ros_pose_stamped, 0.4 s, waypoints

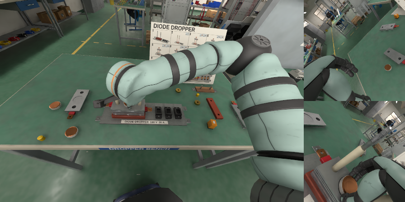R 503 -40 80, 2 -3 -100, 100 -6 2, 34, tips 12 14 104, 20 60 105, 5 60 105. L 469 372 321, 0 -1 -100, -98 21 0, 53, tips 13 -7 104, 20 -72 105, 6 -72 105. Base. Camera 236 -26 395, 60 -26 -76, -29 -95 9
right_pose: {position: {x: 0.5027, y: -0.0404, z: 0.0800}, orientation: {x: 0.727, y: 0.686, z: -0.003, w: 0.016}}
right_gripper: {position: 0.0340}
right_thumb: {thumb_x: 0.0119, thumb_y: 0.0136, thumb_z: 0.1045}
right_index: {index_x: 0.0201, index_y: 0.0603, index_z: 0.1053}
right_middle: {middle_x: 0.0052, middle_y: 0.0601, middle_z: 0.1055}
left_pose: {position: {x: 0.4690, y: 0.3725, z: 0.3213}, orientation: {x: 0.630, y: -0.777, z: 0.003, w: 0.001}}
left_gripper: {position: 0.0530}
left_thumb: {thumb_x: 0.0126, thumb_y: -0.0068, thumb_z: 0.1044}
left_index: {index_x: 0.0203, index_y: -0.0723, index_z: 0.1055}
left_middle: {middle_x: 0.0057, middle_y: -0.0724, middle_z: 0.1053}
base: {forward: 0.0000, left: 0.0000, turn_left: 0.000}

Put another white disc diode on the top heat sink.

right_pose: {position: {x: 0.5023, y: -0.0410, z: 0.0787}, orientation: {x: 0.727, y: 0.686, z: -0.003, w: 0.016}}
right_gripper: {position: 0.0508}
right_thumb: {thumb_x: 0.0119, thumb_y: 0.0033, thumb_z: 0.1044}
right_index: {index_x: 0.0201, index_y: 0.0716, index_z: 0.1054}
right_middle: {middle_x: 0.0052, middle_y: 0.0724, middle_z: 0.1056}
left_pose: {position: {x: 0.4691, y: 0.3725, z: 0.3212}, orientation: {x: 0.630, y: -0.776, z: 0.003, w: 0.001}}
left_gripper: {position: 0.0533}
left_thumb: {thumb_x: 0.0132, thumb_y: -0.0068, thumb_z: 0.1044}
left_index: {index_x: 0.0203, index_y: -0.0727, index_z: 0.1055}
left_middle: {middle_x: 0.0057, middle_y: -0.0732, middle_z: 0.1053}
